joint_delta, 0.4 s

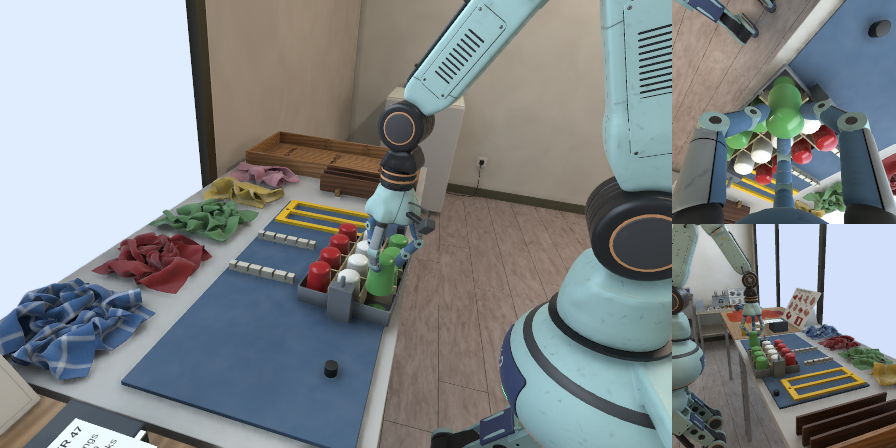R joints 10 6 135 3 31 -25, 309 -57 940, 0 0 -100, 97 23 0, 39, tips 0 -26 146, 24 14 146, -24 14 146. Torso joints 271. Base. Camera 265 562 1331, 20 -86 -47, -96 -26 8

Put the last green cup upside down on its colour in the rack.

R499513505499481501485t500508497i489493496m510494496 B500500500
